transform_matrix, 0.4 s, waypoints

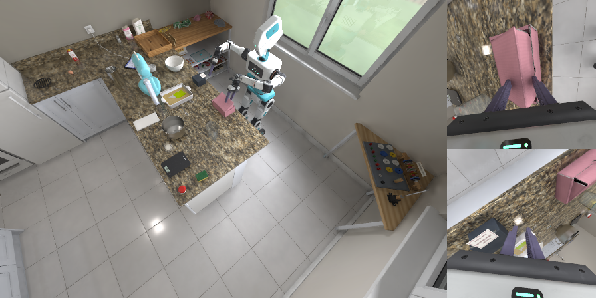R 454 -372 147, 65 20 -73, 41 72 56, 24. L 511 28 106, 43 0 -90, -90 -1 -43, 59. Base. Camera 1341 978 1378, -31 -37 -88, -78 62 1
right matrix: -0.641 0.409 0.649 0.454 0.664 0.719 0.203 -0.372 -0.384 0.561 -0.733 0.147; gripper: 0.024
left matrix: 0.009 -0.901 0.433 0.511 -1.000 -0.011 -0.003 0.028 0.007 -0.433 -0.901 0.106; gripper: 0.059
base: 0.000 0.000 0.000

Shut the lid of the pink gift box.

right matrix: -0.636 0.418 0.649 0.425 0.770 0.389 0.506 -0.477 -0.041 0.821 -0.569 0.142
left matrix: 0.010 -0.957 0.290 0.507 -1.000 -0.012 -0.003 0.029 0.006 -0.290 -0.957 0.099; gripper: 0.058
